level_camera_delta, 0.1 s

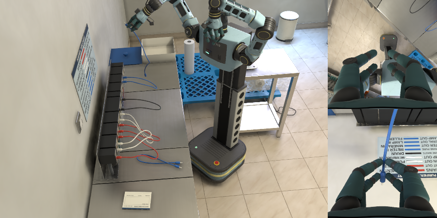R -261 884 1788, -76 64 -4, 5 -1 -100, 3, tips 18 -6 132, 19 13 132, -19 14 131, -19 -11 130. L 220 826 1466, 0 100 0, -66 0 75, 22, tips 19 19 131, 19 -19 131, -19 -19 131, -19 19 132. Base. Camera 2325, -4 67 75, 100 6 0

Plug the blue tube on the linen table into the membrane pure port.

R500500499500500500497t500515493i500477489m500481491r500518491 L500500499500500500501t500500501i500499500 B500500500
